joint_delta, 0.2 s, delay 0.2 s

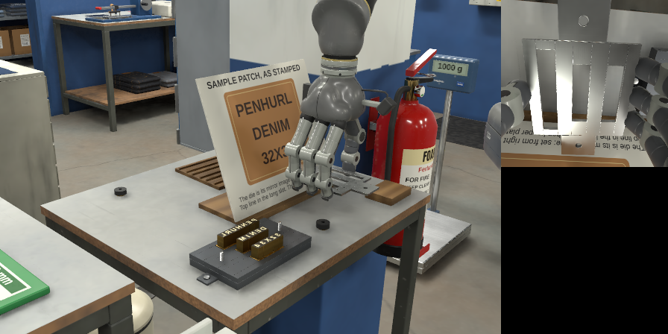R joints 51 20 27 138 -26 29 -72, 386 -148 96, 1 2 -100, 55 83 2, 95, tips 0 -64 176, 30 54 178, 0 54 178, -30 54 178. Torso joints 792. Base. Camera 418 760 446, 11 -93 -35, -99 -12 1

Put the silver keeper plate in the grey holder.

R479518539479459523409485t500517500i500491500m500491500r500491500 B500500500
